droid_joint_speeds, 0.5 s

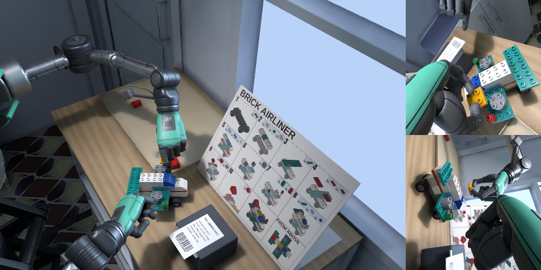R joints 58 66 -46 119 103 -35 -68, 532 -112 962, 64 31 -71, -8 94 34, 0, tips 21 44 80, 17 48 124, 6 44 75, -10 40 66, -22 39 60. L joints 103 40 -85 82 117 -70 -46, 563 83 951, -1 0 -100, -8 100 0, 8, tips 17 -30 107, 19 -62 108, 6 -45 63, -10 -42 56, -22 -42 51. Torso joints 187. Base. Camera 622 -628 1717, 4 72 -69, 100 -6 0

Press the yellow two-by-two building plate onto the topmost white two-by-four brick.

[0.00, 0.00, 0.00, 0.00, 0.00, 0.00, -0.01, 1.00, 0.000, 0.000, 0.000, 0.000, 0.000, 0.000, 0.000, 0.000, 0.000, 0.000, 0.000, 0.000, 0.000, 0.000, 0.000, -0.04, -0.14, -0.01, 0.03, 0.02, -0.01, -0.09, 1.00, 0.000, 0.000, 0.000, 0.000, 0.000, 0.000, 0.000, 0.000, 0.000, 0.000, 0.000, 0.000, 0.000, 0.000, 0.000, 0.002, 0.000, 0.000, 0.000]
